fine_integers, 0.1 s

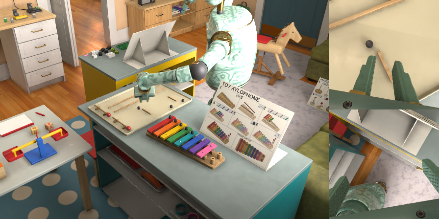R 327 -363 382, 41 -2 -91, -2 -100 1, 110. L 512 399 92, 10 -49 -87, -98 -20 0, 26. Base. Camera 258 2058 1127, 7 -83 -55, -100 -8 0
32689,-36284,38195,30572,-301,6538,11000,51226,39922,9205,21350,-17463,5709,2640,0,0,0

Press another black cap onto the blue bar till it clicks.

32647,-36354,38248,30578,-345,6561,11000,54343,37268,7586,21254,-17591,5822,2640,-7,3,0
